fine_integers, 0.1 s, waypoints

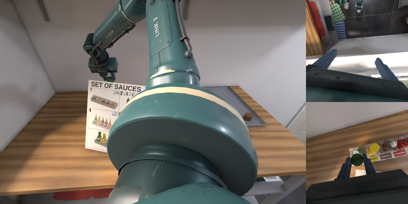R 413 -640 1085, 15 -48 -86, -96 -29 -1, 33. L 459 189 1254, 0 0 -100, 0 100 0, 110. Base. Head -76 36. Camera 51 -84 1398, 20 -78 -59, -97 -25 0
41297,-64046,108504,22227,-16469,6106,3325,45943,18887,125379,-18,-31416,39,11000,0,0,0,-13223,6326

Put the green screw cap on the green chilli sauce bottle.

42023,-63851,106123,22423,-16359,6273,2344,45901,18872,125399,-19,-31411,49,11000,-26,-8,-1,-13181,6317
